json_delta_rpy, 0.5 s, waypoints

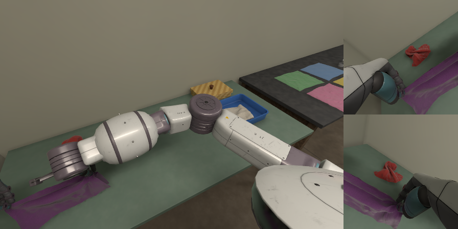R 743 320 184, 0 0 -100, 98 -20 0, 0, tips 22 53 151, 30 70 155, 6 67 152. L 791 597 184, 0 0 -100, -98 19 0, 0, tips 22 -52 151, 29 -69 154, 6 -66 153. Base. Camera 242 221 773, 64 -41 -65, -57 -82 -5

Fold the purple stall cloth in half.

{"right": {"position": {"x": 2.2, "y": -1.8, "z": 14.6}, "rotation": {"roll": 0.0, "pitch": 0.1, "yaw": 0.0}, "thumb": {"thumb_x": 2.0, "thumb_y": 16.5, "thumb_z": -6.5}, "index": {"index_x": -1.0, "index_y": -17.0, "index_z": -5.9}, "middle": {"middle_x": 0.0, "middle_y": -4.0, "middle_z": -1.0}}, "left": {"position": {"x": 1.8, "y": -1.5, "z": 13.9}, "rotation": {"roll": 0.1, "pitch": 0.0, "yaw": 0.0}, "thumb": {"thumb_x": 1.9, "thumb_y": -17.1, "thumb_z": -7.1}, "index": {"index_x": -0.5, "index_y": 14.8, "index_z": -6.2}, "middle": {"middle_x": 0.5, "middle_y": 2.9, "middle_z": -1.5}}, "base": {"forward": 0.1, "left": 0.1, "turn_left": 0.0}}
